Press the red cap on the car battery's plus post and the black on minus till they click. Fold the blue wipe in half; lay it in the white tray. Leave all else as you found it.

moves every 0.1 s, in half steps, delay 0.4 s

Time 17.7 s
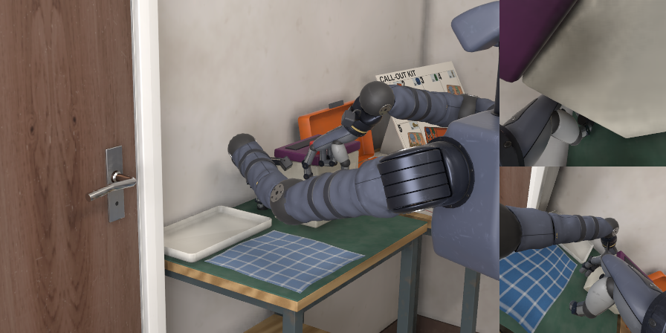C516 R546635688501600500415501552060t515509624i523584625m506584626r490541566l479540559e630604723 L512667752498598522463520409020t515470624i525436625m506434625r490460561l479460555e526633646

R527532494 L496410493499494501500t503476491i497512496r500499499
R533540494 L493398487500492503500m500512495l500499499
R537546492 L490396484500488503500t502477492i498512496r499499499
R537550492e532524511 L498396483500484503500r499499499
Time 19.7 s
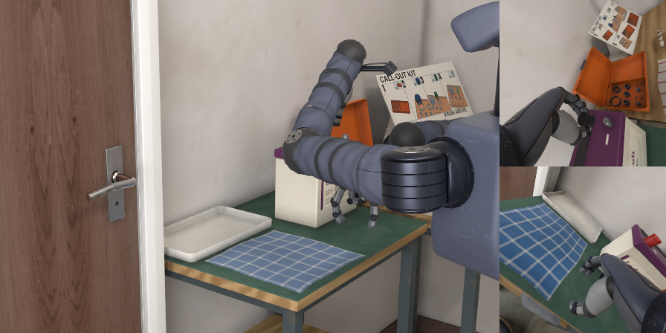C516 R563656685501600500415501552060t515509624i523584625m506584626r490541566l479540559e643616727 L560612752488597519503520402021t515471624i524436625m506434624r490457556l478458551e532608657

hold
hold
L500504500
L501510499
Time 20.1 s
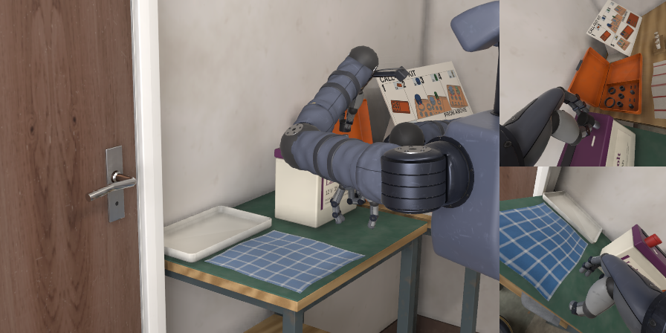C516 R563656685501600500415501552060t515509624i523584625m506584626r490541566l479540559e643616727 L564615751489598519505520402021t515471624i524436625m506434624r490457556l478458551e531607656

L501512499
L500510500
L500510500
L500512500
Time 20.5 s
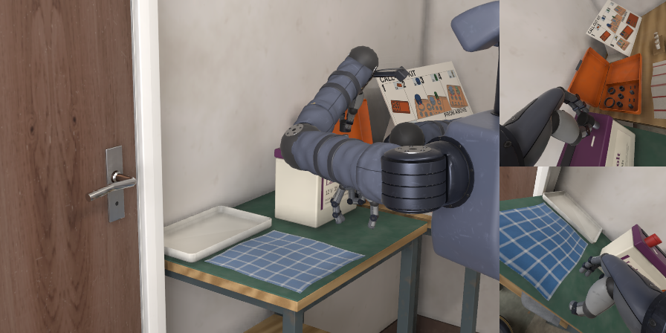C516 R563656685501600500415501552060t515509624i523584625m506584626r490541566l479540559e643616727 L564616751489598519505520402021t515471624i524436625m506434624r490457556l478458551e531607656

L500512500
L500510500
L501510499
L501512499
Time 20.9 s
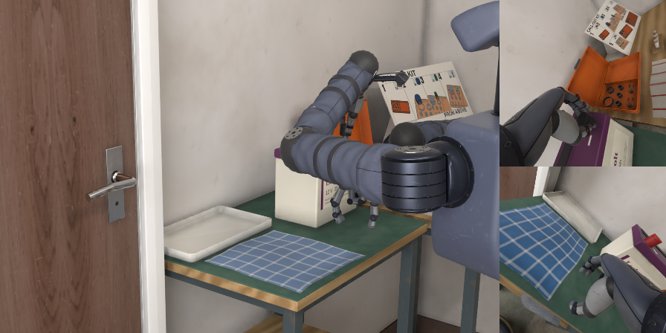C516 R563656685501600500415501552060t515509624i523584625m506584626r490541566l479540559e643616727 L564618751489598519505519402021t515471624i524436625m506434624r490457556l478458551e531609656

L500512500
L500512500
L500512500
L500514500
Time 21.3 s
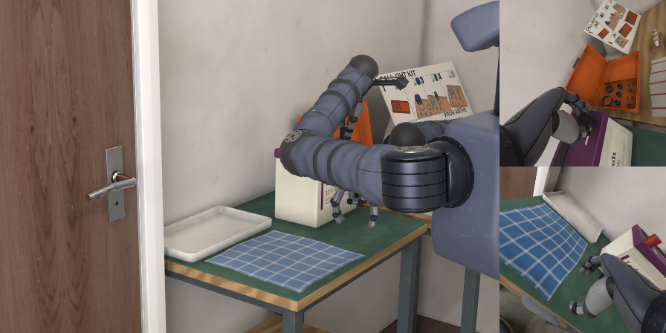C516 R563656685501600500415501552060t515509624i523584625m506584626r490541566l479540559e643616727 L564621751489598519505520402021t515471624i524436625m506434624r490457556l478458551e530610656

L500518500t503475491i498512496m499513495
L500522500
L500526500i498513496m500514495
L499500501t504475491
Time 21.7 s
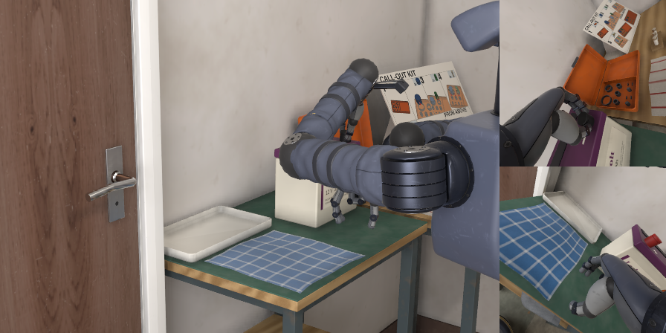C516 R563656684501600500415501552060t515509624i523584625m506584626r490541566l479540559e643616727 L564622751489597519505520402021t514470624i524436625m506433624r490457556l478458551e530611655

Lm500515495
L500504503500500500500t504475490i498514495
hold
hold
